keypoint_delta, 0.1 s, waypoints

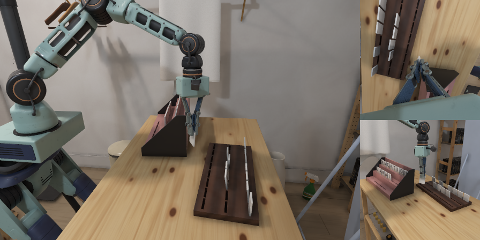R 35 335 716, -1 100 -10, -95 -4 -32, 4. Base. Camera 482, -1 38 92, 100 3 0

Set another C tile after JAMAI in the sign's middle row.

R444454501484500525510500507 B500500500
